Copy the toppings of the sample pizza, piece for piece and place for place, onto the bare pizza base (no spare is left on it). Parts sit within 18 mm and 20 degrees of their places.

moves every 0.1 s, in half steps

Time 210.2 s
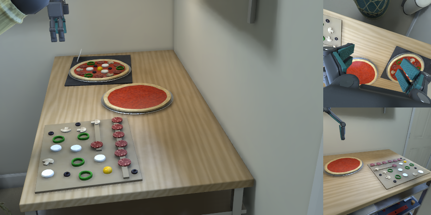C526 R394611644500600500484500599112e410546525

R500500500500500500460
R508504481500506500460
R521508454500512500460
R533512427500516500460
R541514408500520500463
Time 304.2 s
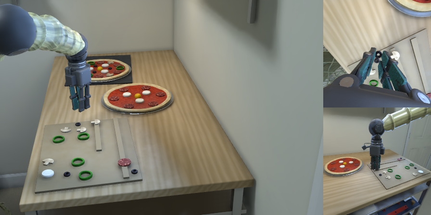C526 R423659591499600500585501447018e413559479

R574500578501480498500
R574502578501480498500
R574502579501480498500
R574506579501480498500
R572510579503480499500
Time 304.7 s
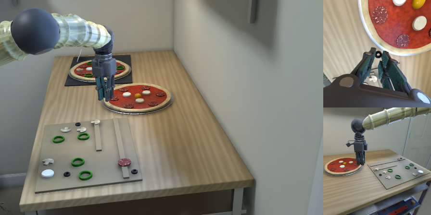C526 R444660612499600499594501465018e420566501

R572514577503480499500
R571518574501480498500
R557522560501480498500
R538522541501482496500
R519514519501490496500
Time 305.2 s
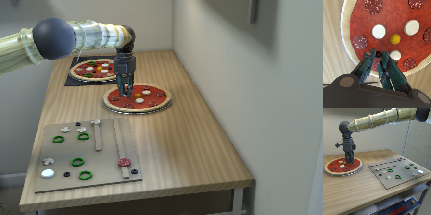C526 R460665630499600500599501483018e424577520

R505504504501496498500
hold
hold
R502514501
R502526501
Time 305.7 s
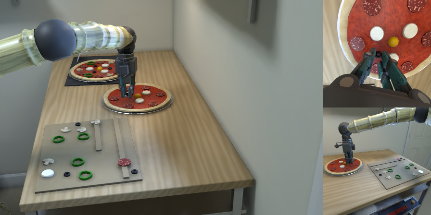C526 R461667631500600500599500485018e425578521

R500528500
R498522499
R498512499
hold
hold
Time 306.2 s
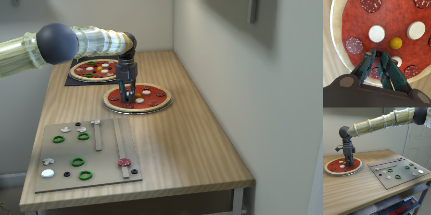C526 R461672631500600500599500485018e425581521

R500498500500500500512
hold
hold
hold
R500498500
R500484500
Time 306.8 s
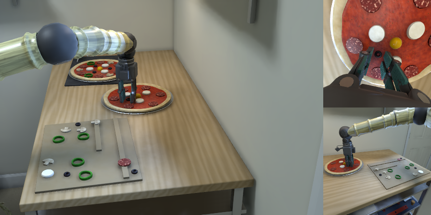C526 R461671630500600500599500485030e425580521

R499468496
R493464475
R484470449
R479474425
R476478409500500500500
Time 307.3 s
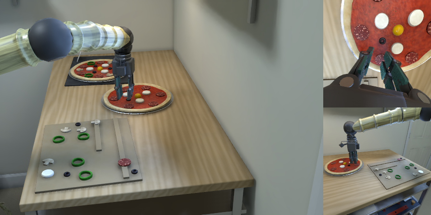C526 R459663620500600500599500484030e424574510

R474484402
R475488400
R475492400
R472494401
R472496401
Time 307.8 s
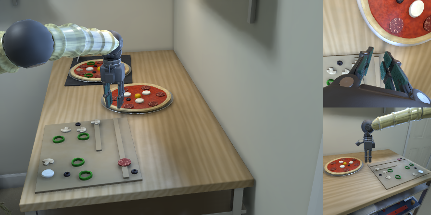C526 R451660593500600500599500485030e418569482

R475496400
R475496400
R474496402
R473498399e459512403
R473500399
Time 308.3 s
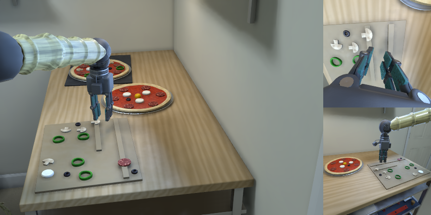C526 R444659565500600500599500484030e408569455

R475502400
R474502402
R474502402
R475502400
R473504399
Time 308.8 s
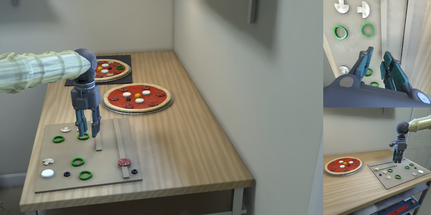C526 R437660538500600501599500485030e392574430

R475506400e432538416
R474506402
R474510402
R474512402
R475514404
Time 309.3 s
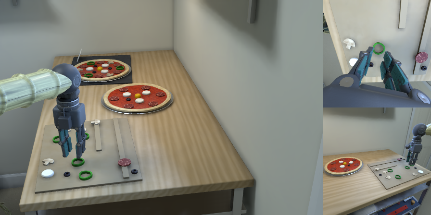C526 R429662510500600501599500485030e370586407

R480518423
R485518447
R493512475
hold
hold
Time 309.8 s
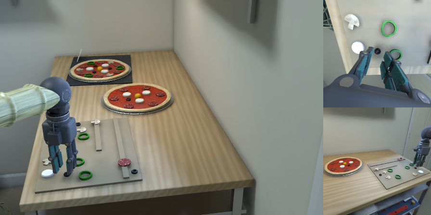C526 R426665498500600500599500485030e360593399

hold
R500518500
R498534499
R498532499
R500522500
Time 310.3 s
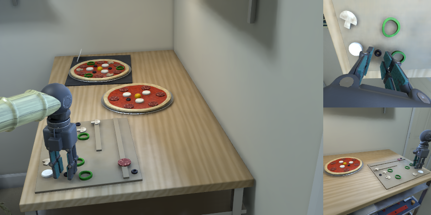C526 R426671498500600500599500485030e360594399

R499512502
hold
hold
R500498500
hold
hold
R499498502
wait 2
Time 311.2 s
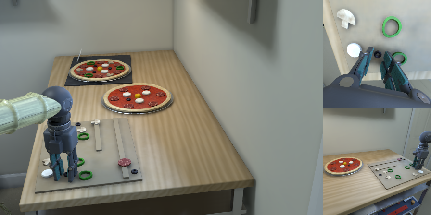C526 R426672498500600500599500485030e361594399

hold
R499500502500500500491
hold
hold
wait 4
R499498502500500500497
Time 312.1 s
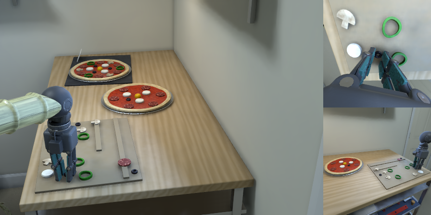C526 R426672498500600500599500485021e361594399

hold
hold
hold
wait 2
R500482500
R501466504
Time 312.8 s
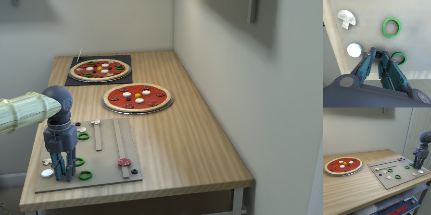C526 R426671498500600500599500485019e360594399

R509464526500494500500e521484515
R519470552500488500500
R531476575500486500500
R537478589500484500500
R537482595500484500500
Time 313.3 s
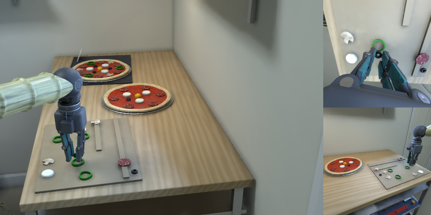C526 R432663513500600500600500495019e374584410

R539488596500486500500
R539490596500486500500
R541492597501486498500e571476581
R539494596501486498500
R539494596503486499500
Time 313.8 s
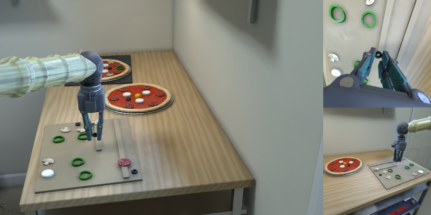C526 R443660539500600499600500509019e395575434

R539494596503486499500
R539496596500486500500
R539498596500484500500
R541498597503484499500
R540498594503486499500
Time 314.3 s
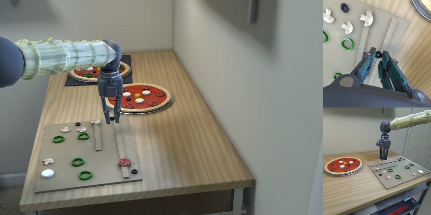C526 R455659566499600500597501523019e410572459

R540500594501486498500e542510588
R539502596501486498500
R542502595501486498500
R540502594501486498500
R540502594503486499500
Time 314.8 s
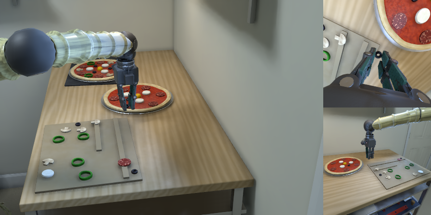C526 R466660592499600499593501536019e421574485

R540504594503486499500
R542504595501484498500
R540506594501484498500
R540510594501486498500
R540512592501486498500
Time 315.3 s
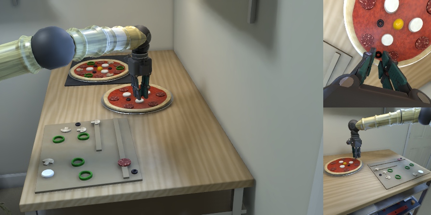C526 R477661619499600500587501549019e426581513

R540514588501486498500
R532518571501486498500
R522518551501486498500
R512510523
R505502504
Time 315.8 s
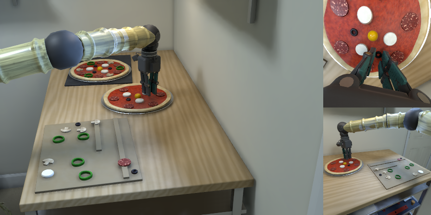C526 R484666636499600499581501559019e426589533

hold
hold
hold
hold
hold
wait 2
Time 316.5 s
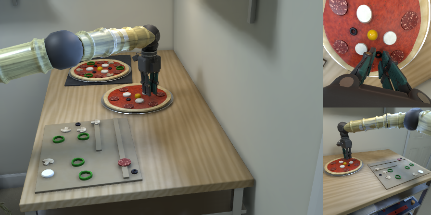C526 R484665636500600500581500559019e426589533

R504506501500488500500
R505514504500478500500
R503526503500484500500
R499532502
R498522499
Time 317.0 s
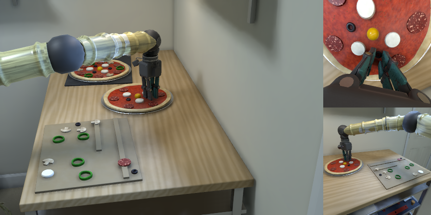C526 R485671636500600500574501567019e427592534

hold
hold
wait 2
R500498500500500500512
hold
hold
